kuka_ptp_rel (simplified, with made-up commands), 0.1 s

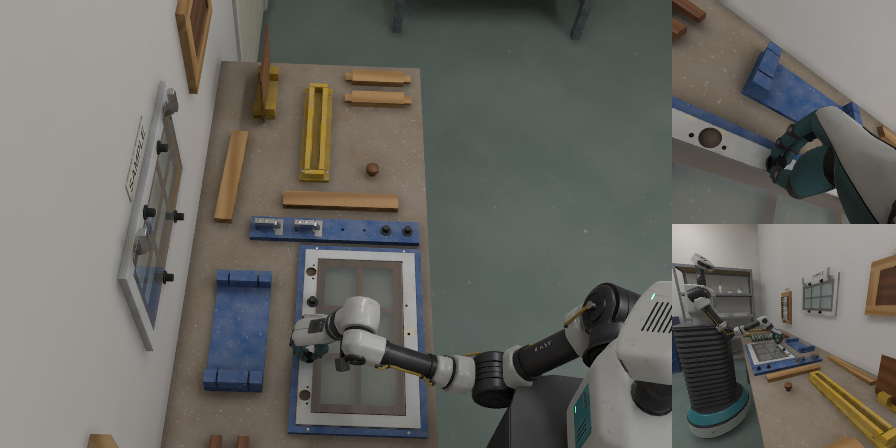R joints 27 -3 88 -6 -75 4, 582 -216 43, 1 0 -100, 100 -7 1, 7, tips 15 34 124, 24 56 125, 6 56 125, -10 43 56, -22 42 51. Torso joints 328. Base. Camera 467 537 1657, 5 -57 -82, -99 -13 3

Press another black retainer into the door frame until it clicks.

PTP_REL {A1 0.32, A2 -0.07, A3 0.96, A4 -0.06, A5 -1.25, A6 -0.12}
GRIP(0.0)
